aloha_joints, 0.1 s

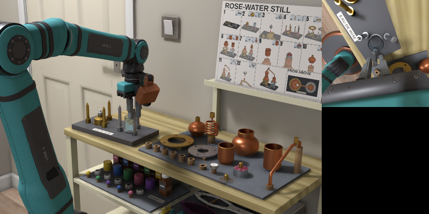R joints -22 -20 125 0 75 110, 415 141 96, 0 0 -100, 100 3 0, 22. Camera -443 -1133 598, 58 76 -29, 80 -61 0
[-0.379, -0.353, 2.177, 0.001, 1.313, 1.923, 0.20]

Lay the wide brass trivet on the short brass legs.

[-0.379, -0.356, 2.167, 0.001, 1.325, 1.924, 0.20]
